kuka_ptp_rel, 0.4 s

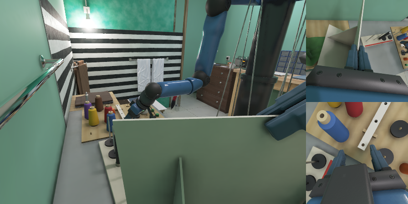R joints 13 4 90 -34 -78 67, 482 -433 72, 14 -60 -79, -98 -22 -1, 64. L joints 5 38 85 40 -95 147, 710 133 354, 41 -60 -69, -70 -69 18, 7. Torso joints 760. Base. Camera 937 132 443, -70 -62 -36, -67 74 2

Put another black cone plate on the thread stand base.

R: PTP_REL {A1 6.25, A2 3.63, A3 -4.09, A4 -3.22, A5 -12.88, A6 17.99}
L: PTP_REL {A1 0.02, A2 -0.08, A3 0.22, A4 0.02, A5 -0.09, A6 0.06}
L: GRIP(0.0)
